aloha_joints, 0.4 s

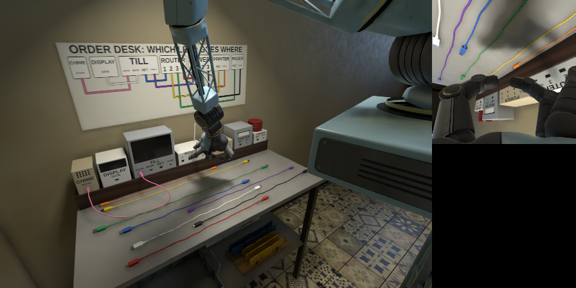R joints -35 62 -32 117 19 -1 -26, 673 -34 934, 27 -40 -88, 88 47 5, 19, tips 0 -22 158, 30 125 157, 0 20 160, -30 125 157. Torso joints 734. Base. Camera 67 530 1366, 68 -62 -40, -68 -73 -2
[-0.616, 1.074, -0.552, 2.036, 0.331, -0.024, -0.449, 0.12, 0.000, -0.022, 0.158, 0.030, 0.125, 0.157, 0.000, 0.020, 0.160, -0.030, 0.125, 0.157, 0.734, 0.000, 0.000, 0.000]

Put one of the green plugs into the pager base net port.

[-0.516, 1.103, -0.592, 2.034, 0.405, 0.050, -0.355, 0.13, 0.000, -0.023, 0.158, 0.030, 0.125, 0.157, 0.000, 0.021, 0.160, -0.030, 0.125, 0.157, 0.734, 0.000, 0.000, 0.000]
